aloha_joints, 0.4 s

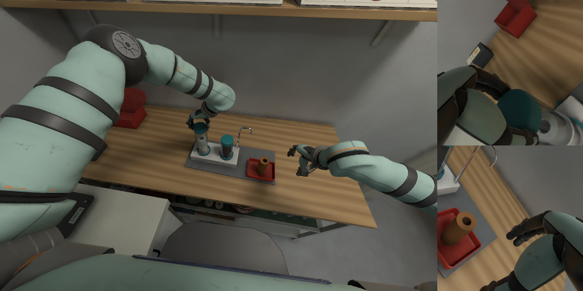R joints 30 71 -39 137 66 -89 87, 385 -234 214, 0 -1 -100, 99 14 0, 67, tips 12 -1 104, 18 78 106, 4 79 105. L joints 111 22 -127 74 134 -93 173, 525 135 217, 0 0 -100, -14 -99 0, 49, tips 15 -7 105, 17 -69 105, 3 -69 105. Torso joints 344. Base. Head 6 50. Camera 89 7 667, 61 7 -79, 10 -99 -1
[1.933, 0.376, -2.218, 1.298, 2.332, -1.630, 3.014, 0.61, 0.015, -0.007, 0.105, 0.017, -0.069, 0.105, 0.003, -0.069, 0.105, 0.528, 1.235, -0.676, 2.398, 1.150, -1.558, 1.523, 0.83, 0.012, -0.001, 0.104, 0.018, 0.078, 0.106, 0.004, 0.079, 0.105, 0.344, 0.000, 0.000, 0.000, 0.104, 0.873]

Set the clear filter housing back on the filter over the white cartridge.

[1.941, 0.247, -2.394, 1.159, 2.568, -1.568, 3.017, 0.43, 0.017, -0.044, 0.094, 0.017, -0.046, 0.100, 0.004, -0.057, 0.103, 0.527, 1.233, -0.677, 2.398, 1.148, -1.559, 1.523, 0.82, 0.013, -0.001, 0.105, 0.018, 0.079, 0.106, 0.004, 0.078, 0.105, 0.344, 0.000, 0.000, 0.000, 0.103, 0.873]
